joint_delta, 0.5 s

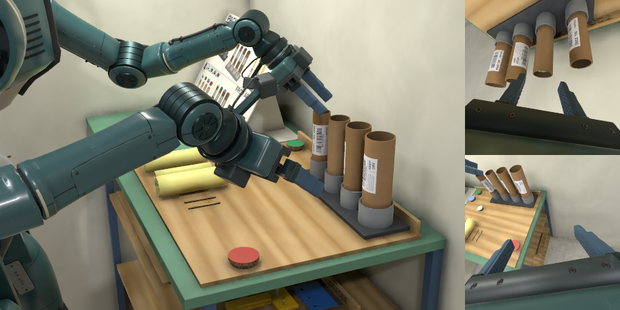R joints -3 66 7 117 -99 54 -15, 474 -328 261, 64 44 -64, 57 -82 1, 110. L joints 49 16 -37 79 30 -68 5, 667 105 215, 65 -25 -72, 45 89 10, 60. Torso joints 480. Base. Camera 265 -1173 656, 15 91 -38, 98 -17 -3

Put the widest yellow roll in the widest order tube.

R500500500500500500501500 L483659364763529356253503
